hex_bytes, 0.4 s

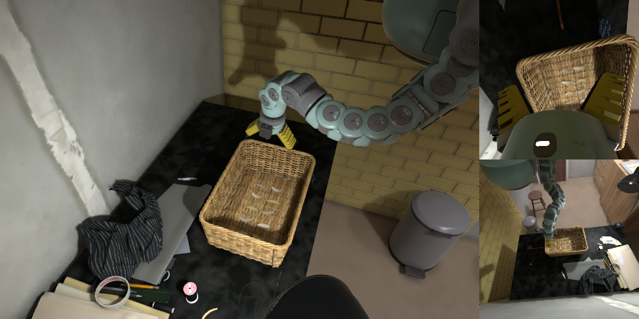R 93 633 731, 1 98 18, 90 7 -43, 87. Camera 818, 0 70 71, 100 0 0

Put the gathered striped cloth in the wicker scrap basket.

7CD814908800800800009
